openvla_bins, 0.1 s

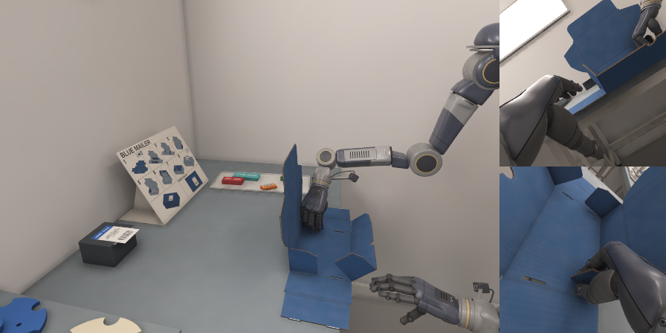R 227 207 1075, 1 94 34, -48 31 -82, 0, tips 11 36 125, 20 48 124, 4 48 123, -12 47 121, -23 47 108. L 340 325 771, -67 48 57, 60 80 2, 96, tips 15 12 123, 21 -106 124, 4 -107 125, -13 -107 122, -28 -102 104. Base. Camera 1388, -3 -94 -35

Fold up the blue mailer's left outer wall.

128 128 128 128 128 128 0 128 128 128 128 128 128 128 128 128 128 128 128 128 128 128 127 131 127 128 126 128 255 128 128 128 128 128 128 128 128 128 128 128 128 128 128 128 128 128 128
